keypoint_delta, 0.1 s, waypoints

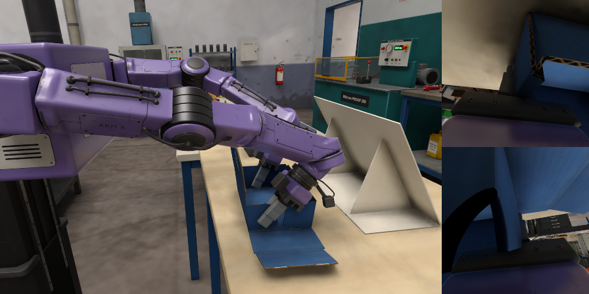R 90 380 589, -66 75 -8, 11 0 -99, 6. L 99 391 818, -42 91 -3, 6 0 -100, 14. Base. Camera 413, -1 31 95, 100 4 0

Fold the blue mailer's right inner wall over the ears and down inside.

R502503500500499493499499502 L503503501489495502489495493 B500500500
